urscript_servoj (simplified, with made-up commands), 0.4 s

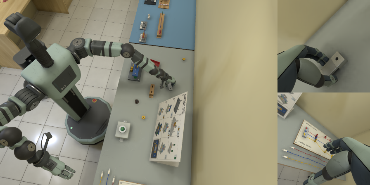R joints 164 57 43 105 71 -14 -47, 479 -343 386, 0 0 -100, 100 0 0, 81, tips 13 -10 103, 18 89 104, 3 90 105, -11 90 102. L joints 96 30 14 52 21 -4 -1, 619 494 19, 0 0 -100, -74 -68 0, 35, tips 13 -14 105, 20 -62 106, 5 -61 105, -8 -34 56. Torso joints 755. Base. Camera 800 -204 1241, -26 37 -89, 83 55 -1
right: servoj([2.8563, 0.9959, 0.7567, 1.8358, 1.2377, -0.2517, -0.8268])
right: rq_move(0)
right: set_thumb([0.013, -0.010, 0.103])
right: set_index([0.018, 0.089, 0.104])
right: set_middle([0.003, 0.090, 0.105])
right: set_ring([-0.011, 0.090, 0.102])
left: servoj([1.6768, 0.5292, 0.2359, 0.9057, 0.3732, -0.0749, -0.0184])
left: rq_move(145)
left: set_thumb([0.013, -0.014, 0.105])
left: set_index([0.020, -0.062, 0.106])
left: set_middle([0.005, -0.061, 0.105])
left: set_ring([-0.008, -0.034, 0.056])
set_torso([0.755])
set_base([0.000, 0.000, 0.0000])

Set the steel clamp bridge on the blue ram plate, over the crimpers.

left: servoj([1.6677, 0.5277, 0.2371, 0.8945, 0.3700, -0.0781, -0.0176])
left: rq_move(221)
left: set_thumb([0.013, -0.022, 0.105])
left: set_index([0.020, -0.052, 0.106])
left: set_middle([0.005, -0.059, 0.105])
